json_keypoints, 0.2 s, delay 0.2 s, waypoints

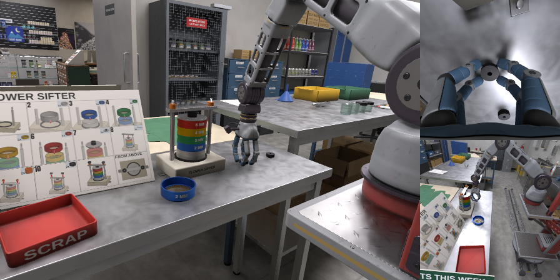R 807 -134 18, 0 0 -100, 97 -23 0, 27, tips 19 -22 146, 18 21 146, -18 20 146, -18 -21 146. Base. Camera 115 541 382, 77 -57 -29, -58 -81 6
{"arm": {"points": [807.3, -134.0, 137.9, 784.2, -128.5, 18.0, 829.9, -139.2, 17.9], "thumb": [18.5, -22.2, 146.2], "index": [18.4, 20.8, 146.0], "middle": [-18.4, 20.2, 145.8], "ring": [-18.4, -21.2, 145.7]}, "base": [0.0, 0.0, 0.000]}

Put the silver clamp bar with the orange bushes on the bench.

{"arm": {"points": [807.1, -132.5, 188.3, 767.3, -123.1, 68.3, 846.4, -141.6, 68.2], "thumb": [18.6, -39.5, 146.4], "index": [18.4, 40.7, 146.1], "middle": [-18.4, 39.8, 146.5], "ring": [-18.4, -41.0, 146.4]}, "base": [0.0, -0.6, 0.000]}
